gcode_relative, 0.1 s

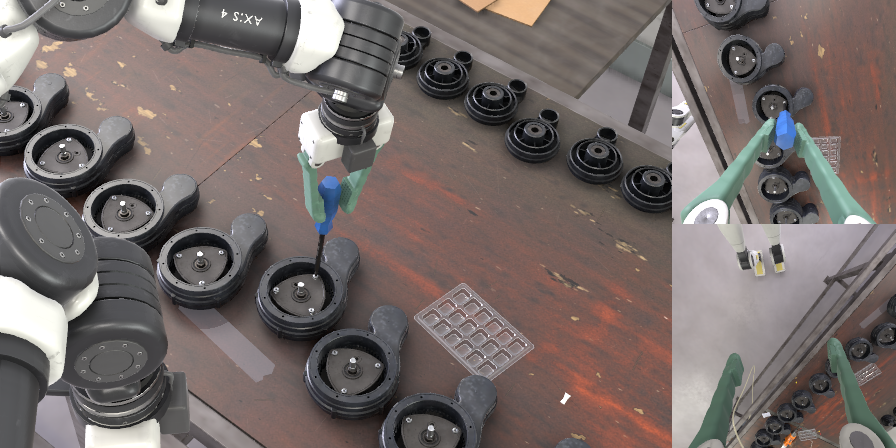R 424 85 406, 0 0 -100, 0 100 0, 124. L 636 554 204, -9 8 -99, 94 34 -5, 23. Camera 503 -343 1241, 10 64 -77, 99 -12 3

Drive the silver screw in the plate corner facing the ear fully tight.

T2 G91 G1 X-1.4 Y0.4 Z0.0 A-0.7 B0.7 C-10.5 S0.0
